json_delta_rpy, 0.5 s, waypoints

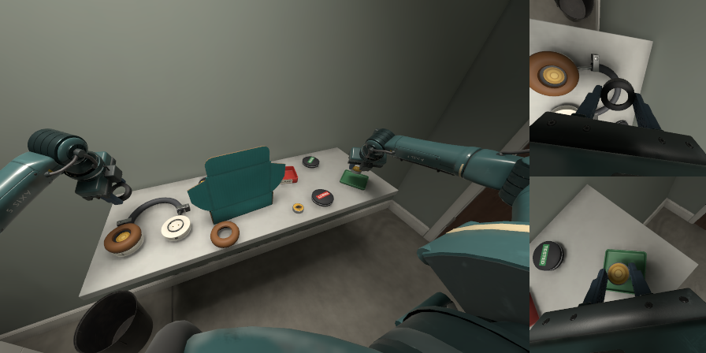R 520 -615 76, 45 -36 -82, -62 -79 0, 38. L 642 203 136, 42 -2 -91, 90 -15 42, 55. Base. Head -23 38. Camera 109 -34 499, 73 -31 -61, -39 -92 0

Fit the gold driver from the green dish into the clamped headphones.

{"right": {"position": {"x": -35.1, "y": 179.2, "z": 16.3}, "rotation": {"roll": 0.1, "pitch": 0.1, "yaw": 6.1}, "grip": 0.30}, "left": {"position": {"x": 0.1, "y": 0.0, "z": 0.2}, "grip": 0.42}}
